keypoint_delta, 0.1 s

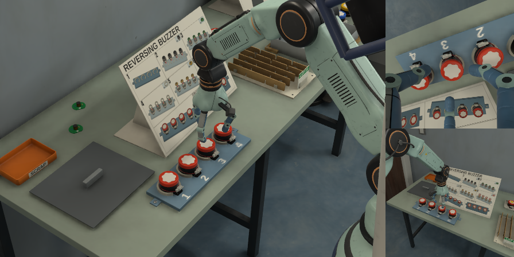R 54 1090 1360, 1 100 1, -100 1 -9, 69, tips 0 -42 146, 37 21 146, -37 21 146. Base. Camera 1996, 0 62 78, 100 -1 0

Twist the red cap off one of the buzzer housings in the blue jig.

R498506500504500500496500500t500500499i501500500m499500500
